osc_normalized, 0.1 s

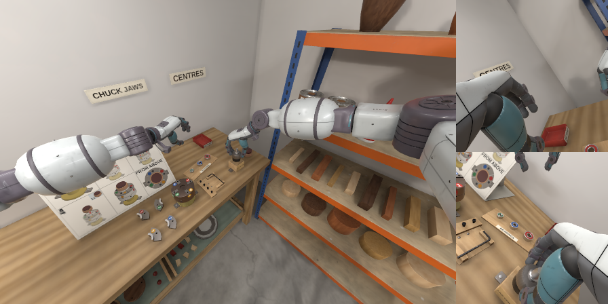R 778 -27 108, 0 -1 -100, 45 89 -1, 41, tips 22 25 153, 34 86 155, 9 87 155. L 764 237 225, 55 -16 -82, -79 23 -57, 46, tips 22 -24 153, 34 -91 154, 9 -91 154. Base. Head 2 40. Camera 155 2 642, 76 2 -65, 3 -100 0

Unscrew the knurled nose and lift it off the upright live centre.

[0.000, -0.006, 0.002, -0.001, 0.001, 0.204, 0.57, 0.000, 0.000, 0.000, 0.000, 0.000, 0.000, 0.000, 0.000, 0.000, 0.000, 0.000, 0.000, 0.000, 0.000, 0.000, 0.23, 0.000, 0.000, 0.000, 0.000, 0.000, 0.000, 0.000, 0.000, 0.000, 0.000, 0.000, 0.000, 0.000, 0.000]
